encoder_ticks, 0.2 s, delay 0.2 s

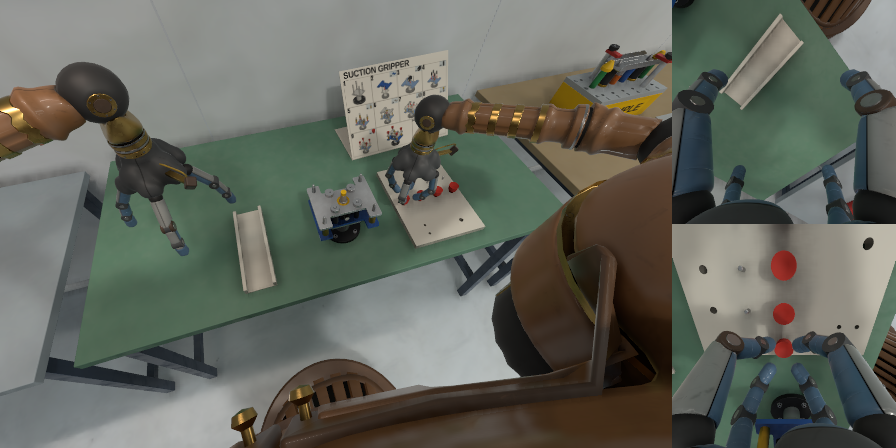R joints 76 85 -107 113 78 -76 -92, 567 -442 78, 1 0 -100, -66 75 0, 40, tips 0 -30 179, 30 0 179, 0 30 179, -30 0 179. L joints 48 89 -87 118 -90 93 -113, 593 167 245, 0 0 -100, -100 6 0, 195, tips 0 110 179, 110 0 179, 0 -110 179, -109 0 179. Torso joints 357. Camera 103 -26 769, 52 -20 -83, -35 -94 0
2912,3020,833,3338,2941,1181,1000,40,0,-30,179,30,0,179,0,30,179,-30,0,179,2590,3063,1054,3394,1028,3101,767,195,0,110,179,110,0,179,0,-110,179,-109,0,179,357

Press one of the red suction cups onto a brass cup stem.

2908,2996,811,3321,2914,1194,998,32,0,-24,178,25,0,179,0,25,179,-25,0,179,2590,3063,1054,3394,1028,3101,767,195,0,109,179,109,0,179,0,-110,179,-109,0,180,357
